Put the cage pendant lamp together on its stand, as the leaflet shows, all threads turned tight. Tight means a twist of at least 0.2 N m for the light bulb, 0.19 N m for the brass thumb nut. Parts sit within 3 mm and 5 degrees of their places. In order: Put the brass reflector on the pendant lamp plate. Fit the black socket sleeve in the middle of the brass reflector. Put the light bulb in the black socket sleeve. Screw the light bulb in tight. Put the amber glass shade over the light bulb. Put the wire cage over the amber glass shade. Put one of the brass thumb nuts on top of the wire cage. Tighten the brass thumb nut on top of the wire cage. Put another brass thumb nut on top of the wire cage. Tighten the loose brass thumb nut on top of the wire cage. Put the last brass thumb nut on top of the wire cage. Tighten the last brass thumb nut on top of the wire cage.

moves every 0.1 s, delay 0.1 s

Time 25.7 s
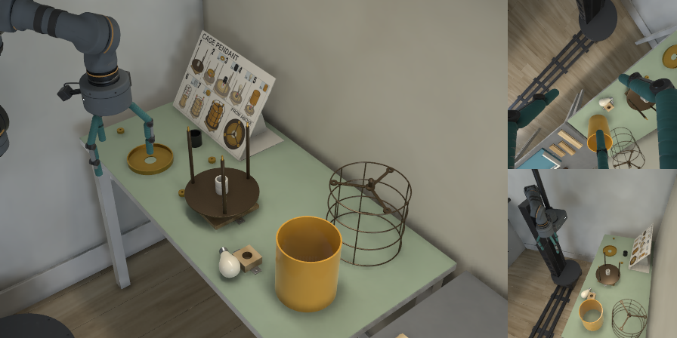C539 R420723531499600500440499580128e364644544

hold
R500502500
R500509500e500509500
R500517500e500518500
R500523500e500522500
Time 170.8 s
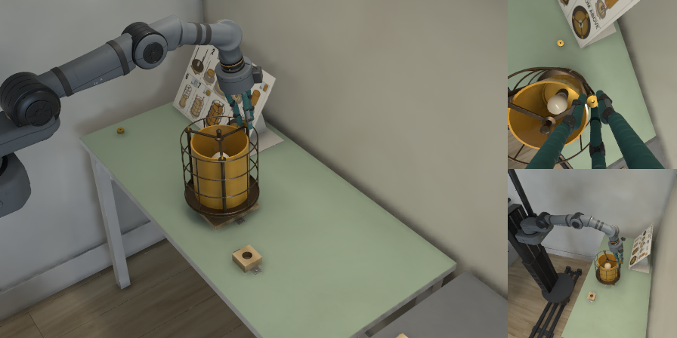C539 R491768629516598512561480577025e433683586

R502500501503514502500
R502500501502509501500
hold
R501500501501502500500
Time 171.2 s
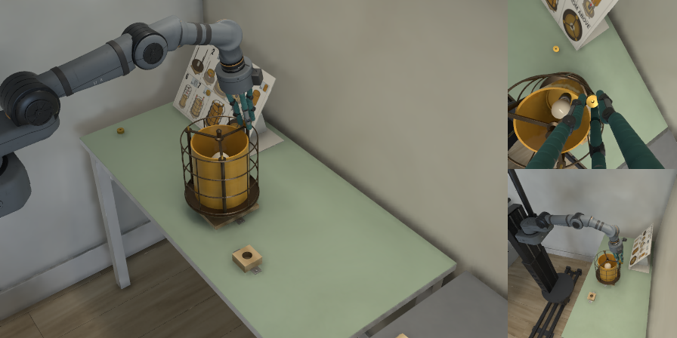C539 R491768629516598512570480568026e433684586

hold
hold
R501500501501504500500
R501500501502509501500
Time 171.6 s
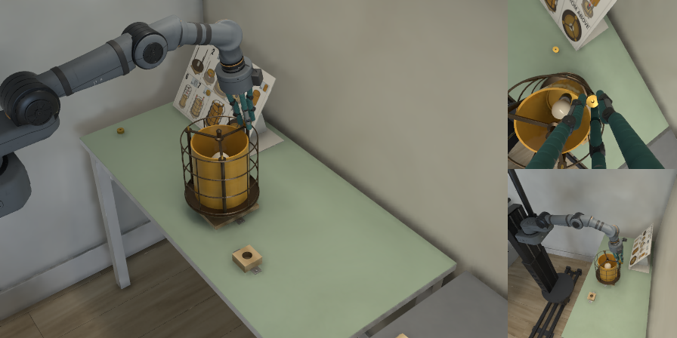C539 R491768629516598512572480567026e433683586

R501500501503517502500
R501500501504522503500
R501499501504520502500
R501499501503515501500
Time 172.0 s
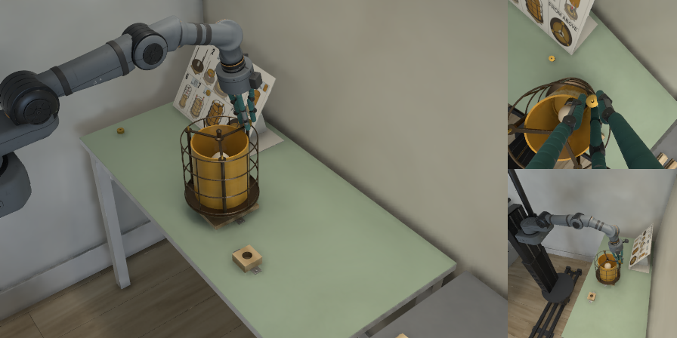C539 R491768629516598512588480542025e432684587

hold
R501499501501503500500
hold
hold
R501499501501501500510
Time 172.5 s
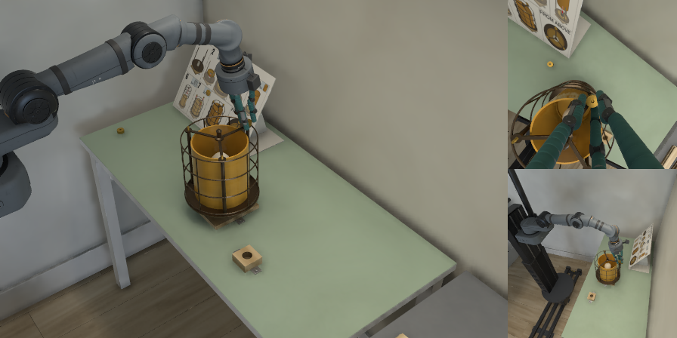C539 R491768629516598512590480539025e432683587

R501499501501501500509
hold
R500501500
R500497500
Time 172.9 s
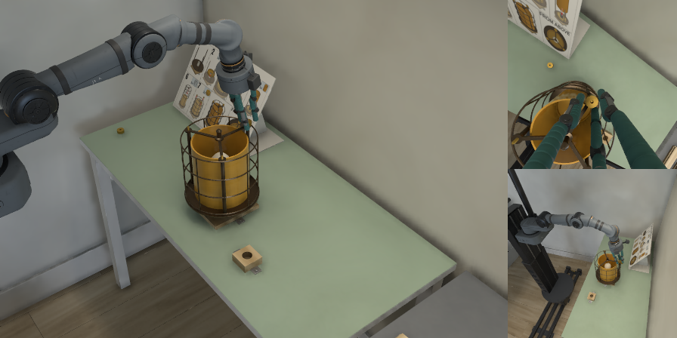C539 R492768629516598513590480538034e432683587

R500488500
R499482499499495499500
R498484498497487498500
R498486498497481497500
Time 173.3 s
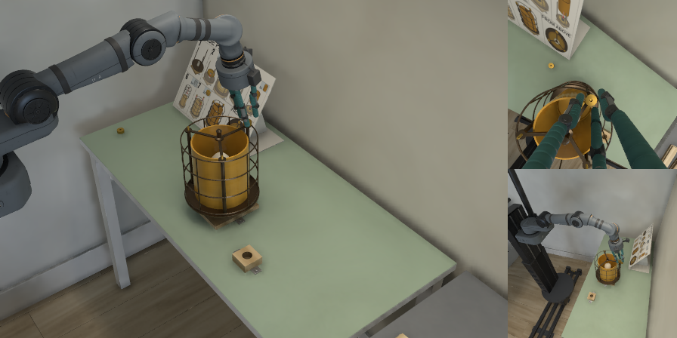C539 R491762629517598513588479543034e432679586

R498488498496478497500
R497490497496480497500
R496492498497485498500
R497494498499491499500
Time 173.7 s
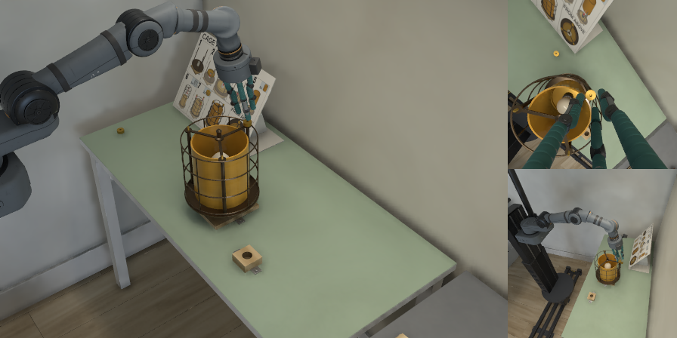C539 R490758628517598512570479568034e431672585

R498498499499496500500
hold
R500501501500500500500
hold
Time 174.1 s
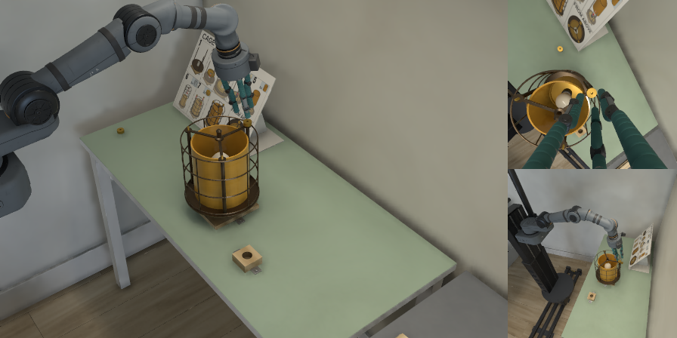C539 R490757628517598512566479572034e430671585

hold
B500503500
B500513500
B500528500
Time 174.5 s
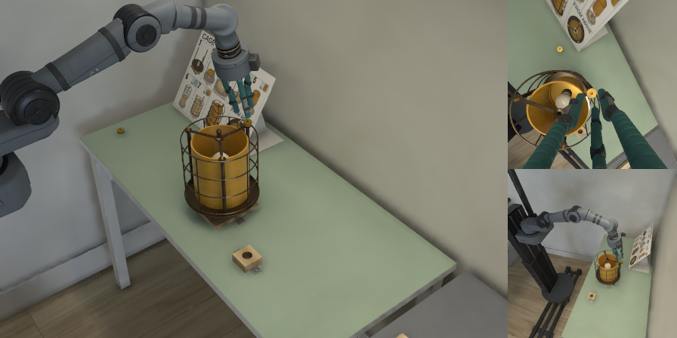C539 R490757628517598513566479572034e429671586

B500542500
B500552500
B500558500
B500559500
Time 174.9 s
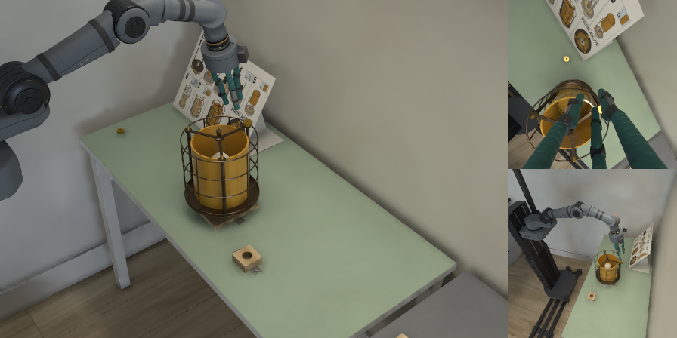C539 R478757644517598513566479572034e416671603

B500556500
B500549500
B500540500
R501500498 B500527500
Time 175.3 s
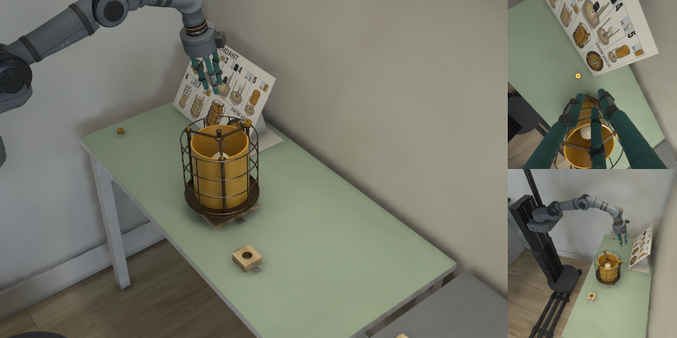C539 R463757663517598512566479572034e403671621

B500512500
hold
hold
R501501499 B500501500
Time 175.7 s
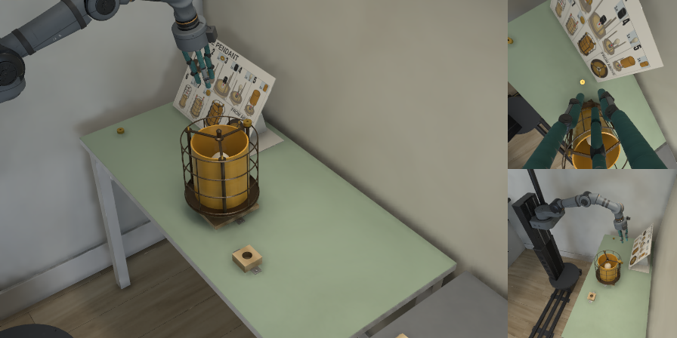C539 R461757666517598512566479572034e401671623

R498505503e499505501
R497511504e499511501
R499517501e499517500
R502521497e500521499
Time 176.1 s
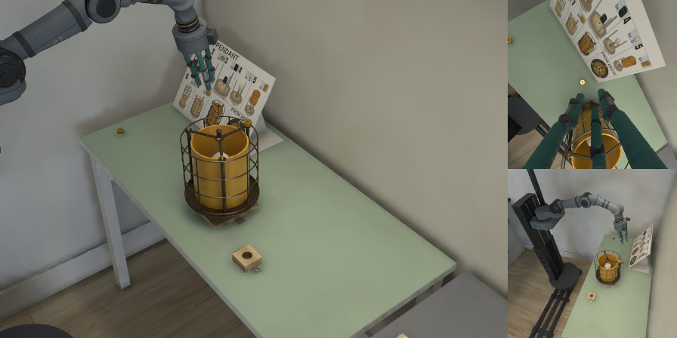C539 R460760667517598513566479572034e401676624

R502526498e501524500
R500526501e501523501
R499522502e500520501
R500518500e499517500
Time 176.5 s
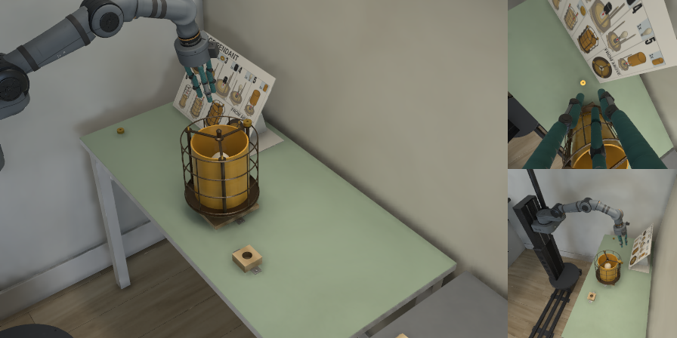C539 R460771667517598513566479572034e401686624

R500516499e500517499
R500520499e500520499
R500522500e500522500
R500521501e500522501
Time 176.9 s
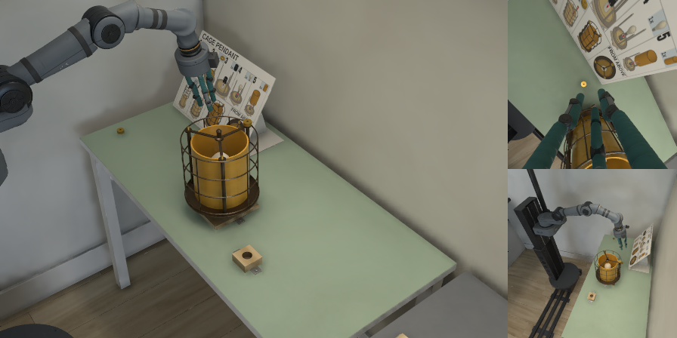C539 R460779666517598513566479572034e401694624

R500519501e500520500
R500521500e500520500
R500520499e500519500
R500520500e500520500
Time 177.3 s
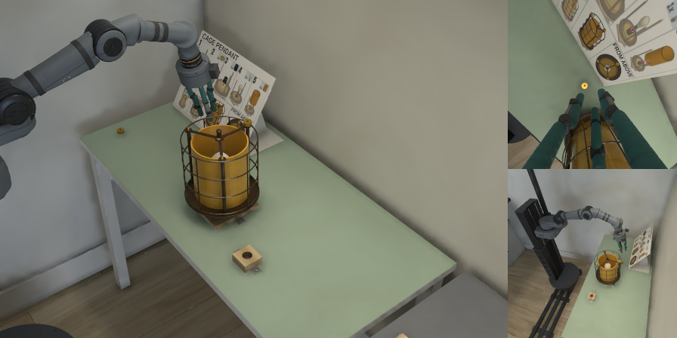C539 R460790667517598513566479572034e401703624

R500518500e500520500
R500518500e500520500
R500515500e500518499
R500509500e500512500
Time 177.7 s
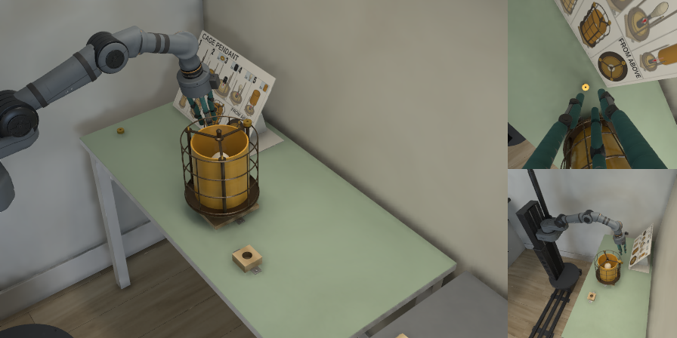C539 R460796667517598513566479572034e401711624

R500503500
hold
hold
hold
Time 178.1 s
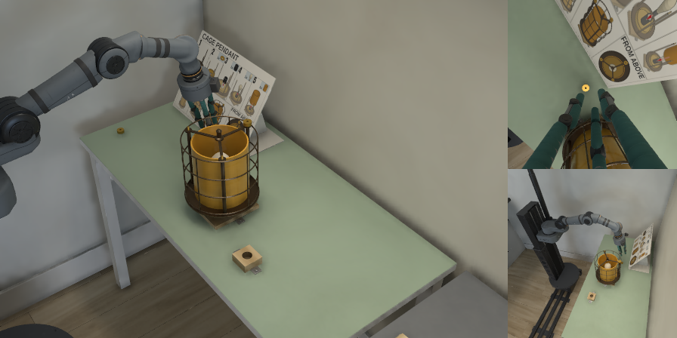C539 R460798667517598513566479572034e401712624

R499509499499494499500
R498518497497486498500
R498524496496476496500
R499526496495469495500
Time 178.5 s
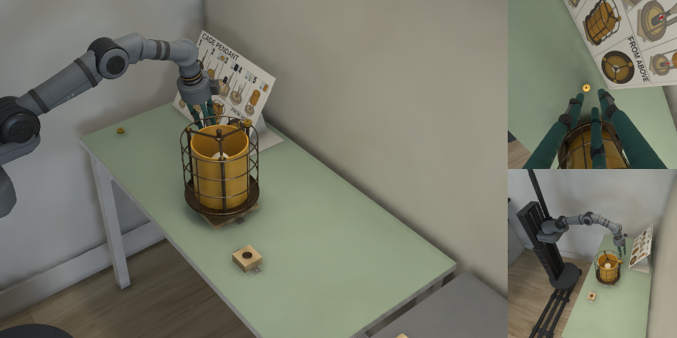C539 R460803666517598512554480581034e401713624

R499527497494466495500
R499527497493466494500
R500524498495470495500
R501519498496477496500
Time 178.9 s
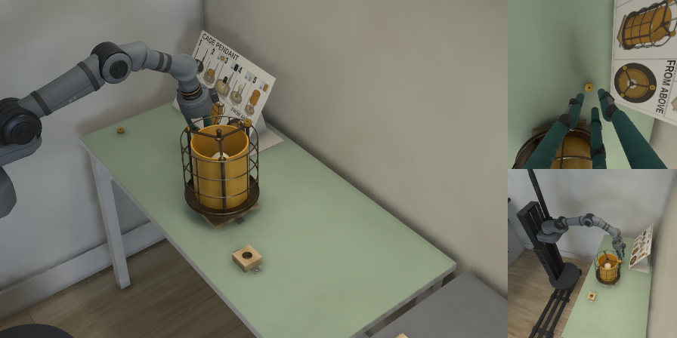C539 R459815664519597513507486599034e403717623

R502515499498486498500
R501512500499493499500
R501508500499497499500
R500505501
